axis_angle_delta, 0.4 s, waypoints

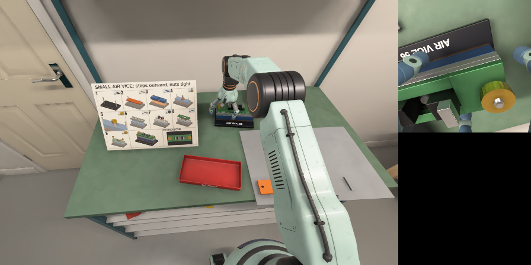R 666 15 62, -1 0 -100, 84 55 -1, 104, tips 0 -56 146, 61 37 146, -45 28 146. Base. Head -5 52. Camera 44 204 700, 61 -5 -79, -9 -100 0

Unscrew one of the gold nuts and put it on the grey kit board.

position: 0.0 0.0 6.2; rotation: 0.93 -0.20 -0.29 0.2; gripper: 9.3; thumb: 0.0 0.1 0.0; index: -1.3 -0.9 0.0; middle: -0.1 0.0 0.0
base: 0.0 0.0 0.0
